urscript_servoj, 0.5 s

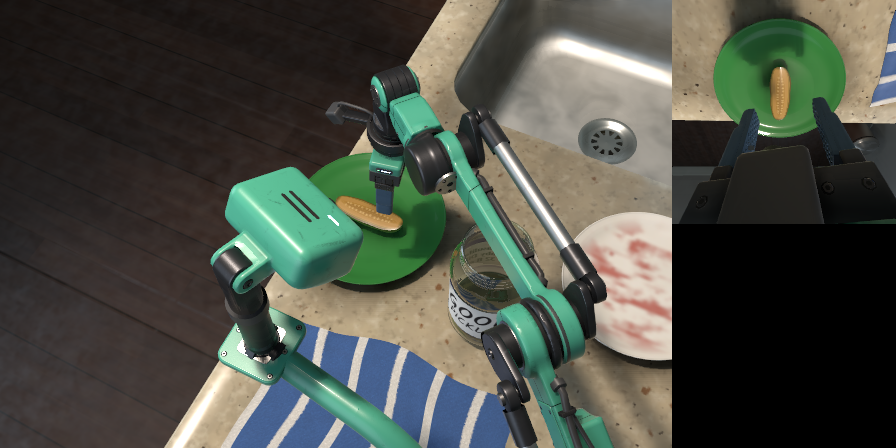R joints -50 58 93 3 88 127, 298 372 121, -1 6 -100, -97 -22 0, 50. Camera -218 80 1016, 42 31 -85, 48 -88 -9
servoj([-0.8781, 1.0146, 1.6218, 0.0475, 1.5308, 2.2212])
rq_move(87)

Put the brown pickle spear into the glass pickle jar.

servoj([-0.8827, 1.0973, 1.7811, 0.0480, 1.5191, 2.4422])
